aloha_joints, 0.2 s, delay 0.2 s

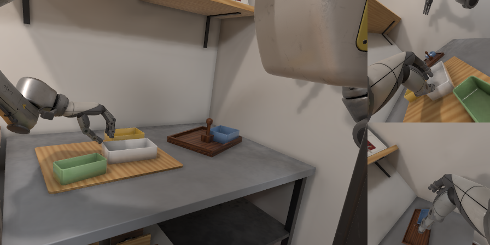R joints 30 14 -17 139 1 -105 96, 599 -149 420, 54 63 -56, 73 -68 -7, 104, tips 9 -10 133, 25 112 135, 7 113 135, -11 113 131. L joints 15 71 -56 76 -8 48 55, 527 423 87, 23 -41 -88, -43 77 -47, 20, tips 16 -33 134, 25 -68 135, 6 -69 135, -12 -69 131. Torso joints 902. Base. Camera -251 277 352, 96 -12 -25, -10 -99 10
[0.267, 1.247, -0.969, 1.321, -0.142, 0.840, 0.952, 0.19, 0.016, -0.033, 0.134, 0.025, -0.068, 0.135, 0.006, -0.069, 0.135, -0.012, -0.069, 0.131, 0.520, 0.236, -0.295, 2.429, 0.019, -1.831, 1.676, 1.00, 0.009, -0.010, 0.133, 0.025, 0.112, 0.135, 0.007, 0.113, 0.135, -0.011, 0.113, 0.131, 0.902, 0.000, 0.000, 0.000]

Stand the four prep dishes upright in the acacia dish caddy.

[0.268, 1.238, -0.972, 1.311, -0.143, 0.841, 0.948, 0.19, 0.016, -0.033, 0.134, 0.025, -0.068, 0.135, 0.006, -0.069, 0.135, -0.011, -0.068, 0.131, 0.521, 0.236, -0.295, 2.429, 0.019, -1.832, 1.676, 1.00, 0.009, -0.010, 0.133, 0.025, 0.112, 0.135, 0.007, 0.113, 0.135, -0.011, 0.113, 0.131, 0.901, 0.000, 0.000, 0.000]
